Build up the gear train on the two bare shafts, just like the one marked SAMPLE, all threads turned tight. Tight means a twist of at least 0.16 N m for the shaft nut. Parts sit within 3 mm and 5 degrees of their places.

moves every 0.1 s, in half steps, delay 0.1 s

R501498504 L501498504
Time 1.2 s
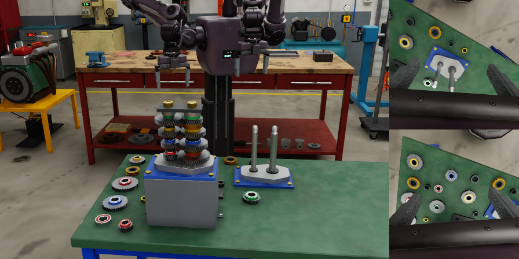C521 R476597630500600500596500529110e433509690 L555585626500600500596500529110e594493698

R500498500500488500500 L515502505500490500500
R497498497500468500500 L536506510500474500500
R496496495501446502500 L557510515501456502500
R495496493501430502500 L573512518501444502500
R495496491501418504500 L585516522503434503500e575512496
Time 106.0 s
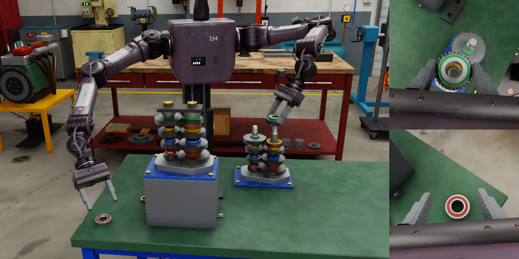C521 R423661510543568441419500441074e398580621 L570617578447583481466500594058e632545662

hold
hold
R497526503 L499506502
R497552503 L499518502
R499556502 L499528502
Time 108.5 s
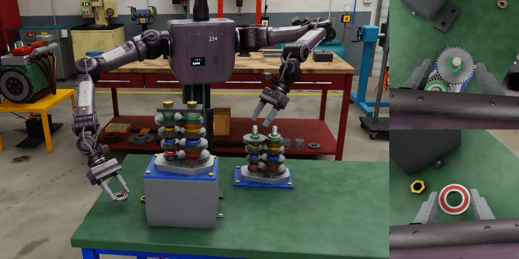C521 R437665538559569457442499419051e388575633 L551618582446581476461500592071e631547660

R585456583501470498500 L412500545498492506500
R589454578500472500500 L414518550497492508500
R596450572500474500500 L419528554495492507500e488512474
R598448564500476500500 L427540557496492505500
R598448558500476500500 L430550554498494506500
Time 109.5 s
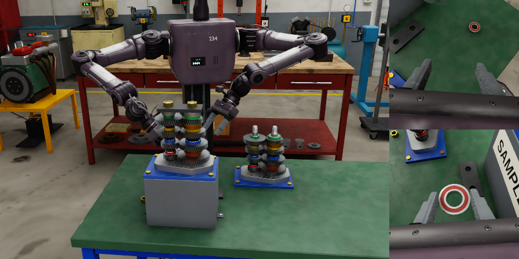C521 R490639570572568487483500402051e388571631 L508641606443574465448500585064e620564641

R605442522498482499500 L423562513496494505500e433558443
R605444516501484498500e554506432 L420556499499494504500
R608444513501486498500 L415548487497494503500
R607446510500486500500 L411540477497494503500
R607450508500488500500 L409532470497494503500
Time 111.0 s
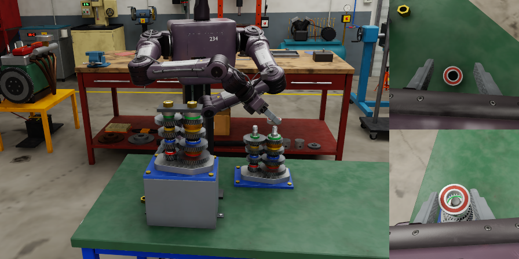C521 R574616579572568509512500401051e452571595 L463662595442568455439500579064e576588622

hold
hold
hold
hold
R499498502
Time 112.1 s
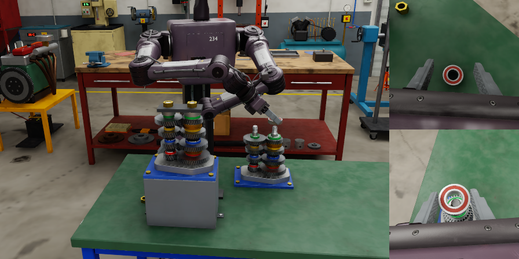C521 R573616579573568509512500401051e451571595 L462668595442568455439500579064e574591623

R497516501 L500542500500500500460
R499524502 L501528503500500500460
R499530502 L501514503500500500460
R501538503
R499540502
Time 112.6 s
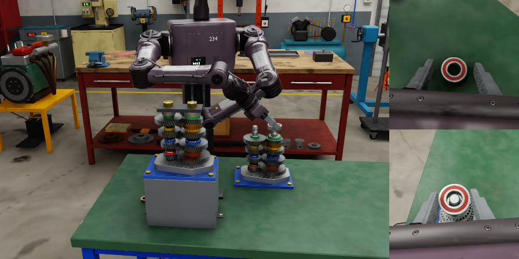C521 R573624578573568509512500401051e451575596 L462675594442568455439500579051e572594624

R499528504 L499498502499500502460
R499514502500500500513 L499498502499500502460
R499506502
hold
hold
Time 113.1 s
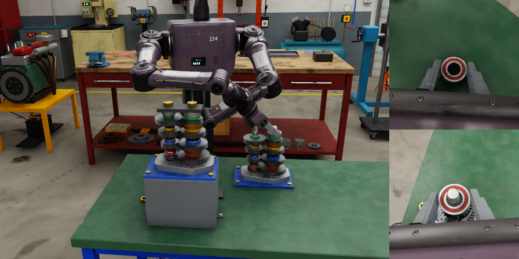C521 R573629578573568509512500401052e451577596 L462675595442568455439500579040e573594624

hold
hold
R497494503 L502496501
R477476498 L513478500500498500500
R456454493 L527458497
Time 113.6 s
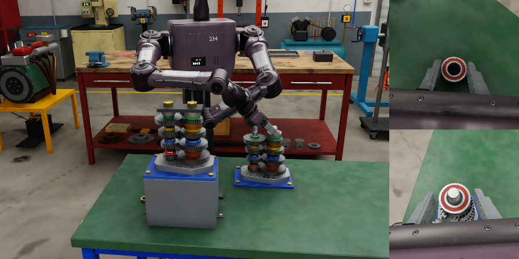C521 R571627578573568509512500401064e449576596 L463673594442568455438500579040e574593624

R433434485498504499500 L542442494498498499500
R416424479500506500500 L556432492500496500500
R407424469500506500500 L560430492500496500500
R403434464499508502500 L563430490500496500500
R397446462501510503500 L563432490500496500500
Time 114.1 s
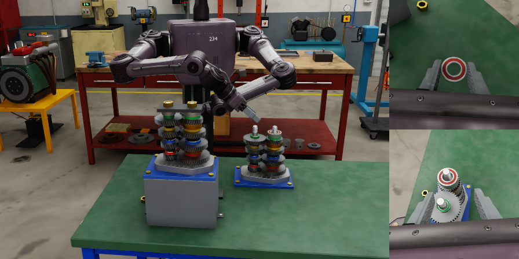C521 R548608570573568504506499400064e429568598 L478656592444568453436500577040e591582624

R392458462502512501500 L565432491500496500500
R387474466500512500500 L567434492500494500500
R383488471499512502500 L567436492500494500500
R380502481501514503500 L567436492500496500500
R379514489502514501500 L569436490500496500500e556450534
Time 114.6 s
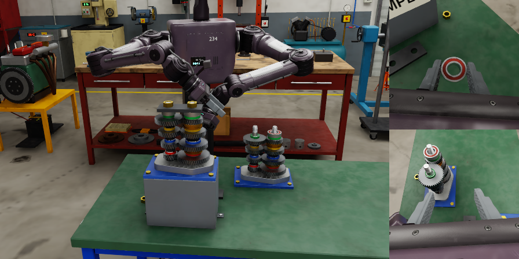C521 R516602561572569495494500400064e406565610 L496638589446568451433500574040e608571631

R381526496500514500500 L573438492500494500500
R384534504499514502500 L574440490
R387544507499514502500 L576446489500498500500
R391550508502512501485 L579448487500498500500
R395560508502512501500 L581454486500496500500
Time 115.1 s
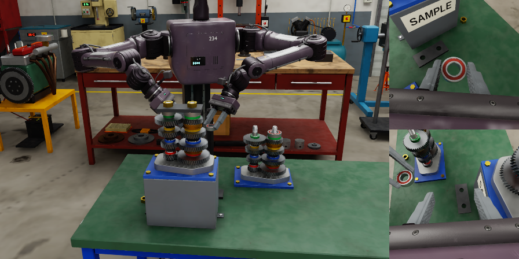C521 R483613561571569486481500402064e388564631 L516622586447568449430500572040e624560645

R401570503499514502500 L583460487
R411580494499514502500 L586468486
R421588483499512502500 L590474485
R437596469500512500500 L592486486500498500500
R452600456500512500500 L590498485
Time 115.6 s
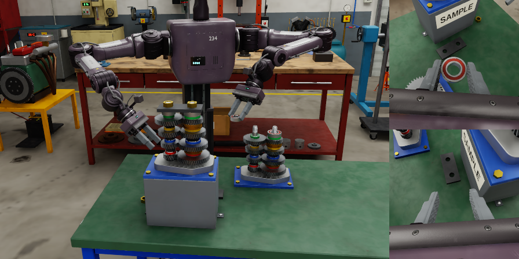C521 R459636557568570478469500405049e383565640 L540615582448568448429500570040e634557665

R467602444499510502500e527536454 L574506488
R477598439499508502500 L558510493e506500530
R486580442499508502500 L530506498e505496515
R494562456 L511500500e498496499
R498530476500504500500 L501498504
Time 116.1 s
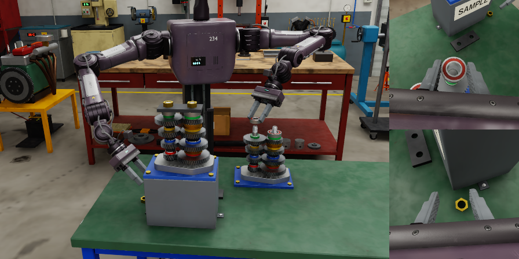C521 R453661542566570473463500407049e391575628 L553616579449568448429500570040e636557673

hold
R501496503
hold
hold
hold
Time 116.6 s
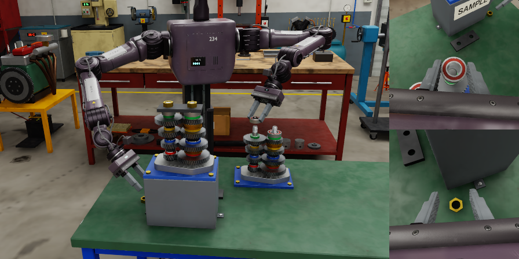C521 R453662541566570473461500408049e392576627 L553616580449568448429500570040e636557673

R502498501 L500500500
R502496501
L499498502
hold
hold
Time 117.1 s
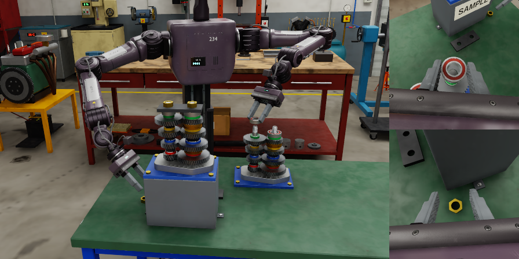C521 R453662541565570473461500408049e392576627 L552616579449568448429500570040e636557673

L501508503
L501520503
L501528503
L501532504
L501538503
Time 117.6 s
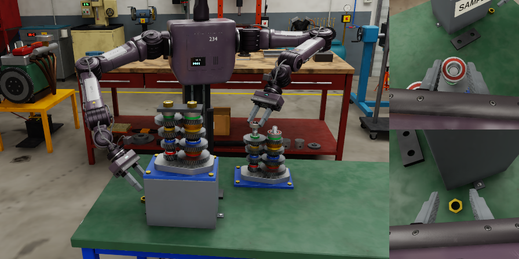C521 R453662541565571473461500408049e392576627 L552622579449568448429500570040e636558672

L501540503
L501528503
L501514503500500500514
L501506503
hold
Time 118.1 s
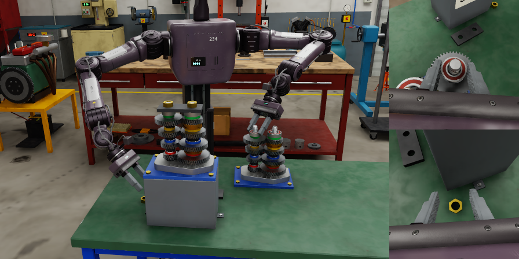C521 R453661541565570473461500408049e392576627 L552629579449568448429500570040e636560671

hold
hold
hold
L499494502500502500500
L492482499501514498500
L481472493502530494500
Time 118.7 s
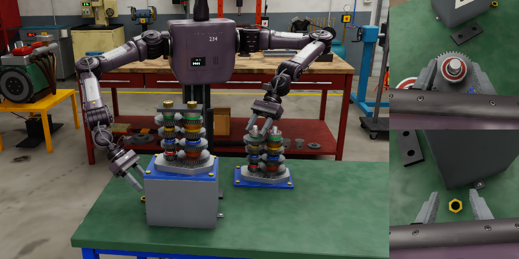C521 R453662541565570473461500408049e392576627 L552629579448569449430500572054e635560670

L464472481505546491500
L449480469508554490514
L438500459506558489500e439470379
L432524453504558489500e416476371
L431546448502554488500
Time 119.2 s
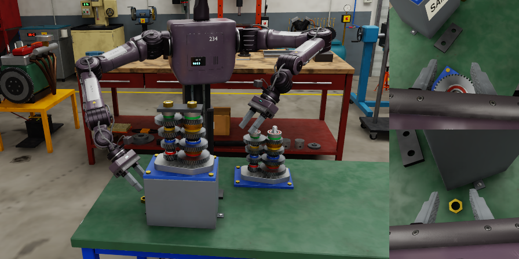C521 R454661541565571473461500408049e392576627 L539625571437575481471500596054e622554643

L431564448501548490500
L436576452499540491500
L442584454498530493500
L449590459498518495500
L453594464499510497500
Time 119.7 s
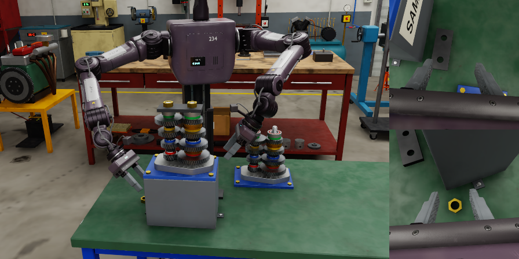C521 R453662541565570473461500408049e392576627 L521645556441580506509500600068e589560619

L463582472
L473564480
L486536491
hold
hold
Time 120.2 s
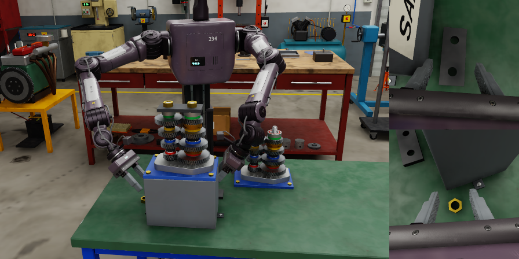C521 R453662541566570473461500408049e392576627 L513662550442581508513499599068e572571616

L503498503498500499500
hold
L501502503
L502526505
R501498503 L502550507
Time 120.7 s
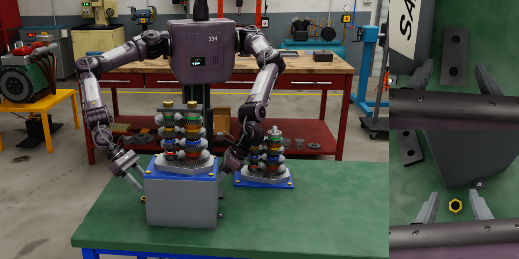C521 R453662541566570473461500408049e392576627 L513663550442581507513500599068e571572616

L502554507
L501544503500500500460
L503528503500498500460
L502512507498498499460
hold
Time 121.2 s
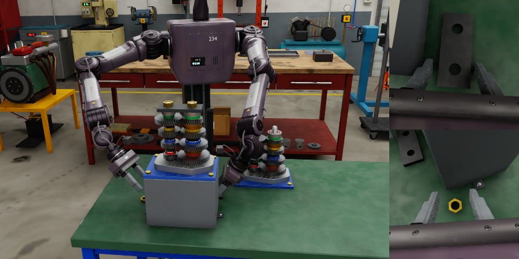C521 R453662541566570473461500408049e392576627 L513675550442581508513500599068e564581618

L502498505500500500460
L503496503500500500490
L501496504499500502490
L502496505499500502490
hold
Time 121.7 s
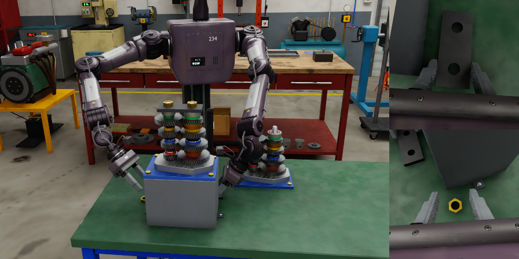C521 R453662541566570473461500408049e392576627 L513676550442581507512500599053e564581618

L504486506500500500500
L509472505
L518454502
L532444501
L542448500
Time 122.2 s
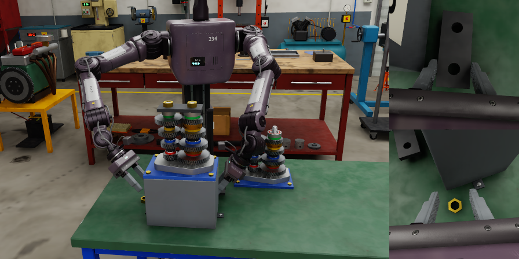C521 R453662541566570473461500408049e392576627 L517668549443582507512500599053e571574616

L542460502
L527476503
hold
hold
hold
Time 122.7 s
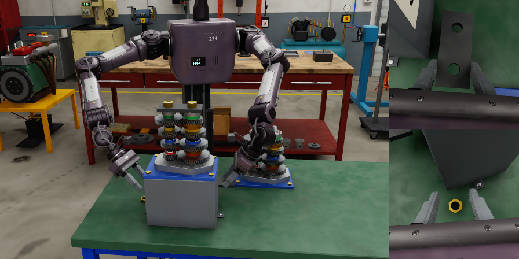C521 R453662541566570473461500408049e392576627 L523663549442581507512500599053e576570616

hold
hold
L504494506501500504500
L506494508
L504494508
hold
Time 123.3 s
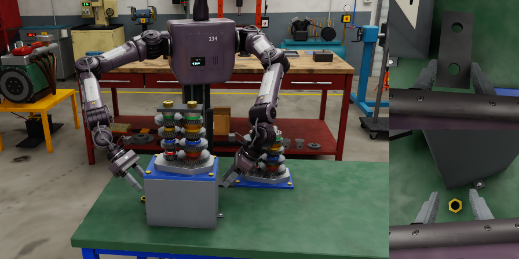C521 R453662541566570473461500408049e392576627 L523663549442581507512500599053e577570617

hold
L514466507
L528436510
L543410511
L551398518
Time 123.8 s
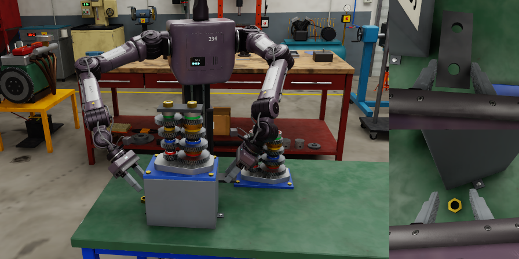C521 R453662541566570473461500408049e392576627 L527655550442581507513500599053e586562618

L557392524
L559396531e560444529
L563400537e559450536
L568406543
L573416551
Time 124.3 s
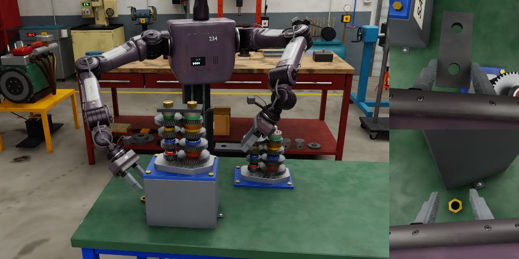C521 R453662541566570473461500408049e392576627 L543628557442581507512500599053e605545628

L579428560
L584448568
L587468571
L577490565
L558504552
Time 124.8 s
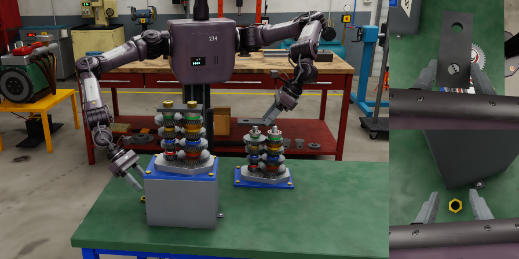C521 R453662541566570473461500408049e392576627 L565614574442581507512501599053e621537646

L530506530
L509500512
hold
L499496502
hold
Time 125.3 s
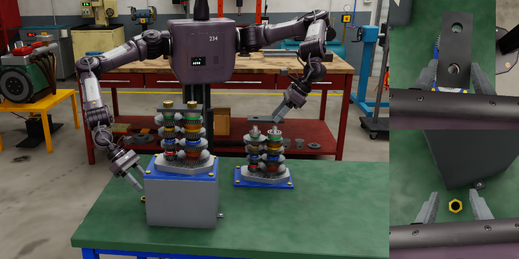C521 R453662541565571473461500408049e392576627 L570615579442581507513500599053e623538650

hold
hold
hold
L499496502
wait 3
L501512503
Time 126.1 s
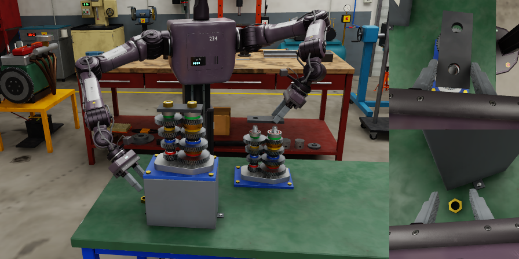C521 R453662541565571473461500408049e392576627 L570615579442581507512500599053e623538649

L499526502499498502500
L499526502
L501518503499500502500
L501520503
L501524504
